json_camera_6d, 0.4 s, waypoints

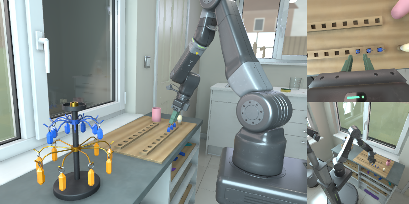R 99 93 1078, -34 88 32, 42 -17 89, 32. Base. Camera 381, 3 -98 -19
{"arm": {"position": [0.099, 0.093, 1.078], "rotation": [-0.842, -0.440, 0.311, 0.418, -0.167, 0.893], "gripper": 0.032}, "base": [0.000, 0.000, 0.000]}

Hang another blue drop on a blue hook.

{"arm": {"position": [0.084, 0.135, 1.093], "rotation": [-0.843, -0.437, 0.313, 0.417, -0.164, 0.894], "gripper": 0.000}, "base": [0.000, 0.000, 0.000]}
